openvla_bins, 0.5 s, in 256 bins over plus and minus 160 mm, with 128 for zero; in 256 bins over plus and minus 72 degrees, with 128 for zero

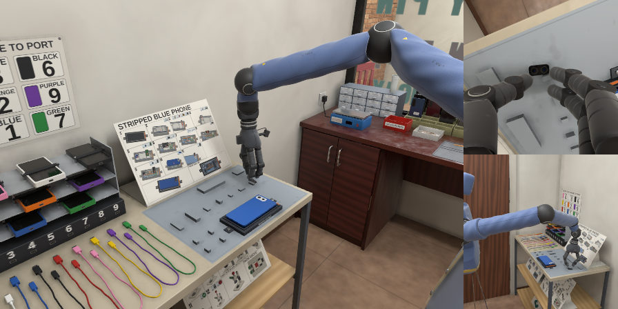R 73 66 1253, 6 93 37, 37 32 -87, 23, tips 0 -24 176, 15 22 178, -15 22 178. Base. Camera 636, -1 -91 -42

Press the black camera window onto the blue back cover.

127 129 128 129 124 128 40 128 128 128 128 128 128 128 128 128 128 128 128
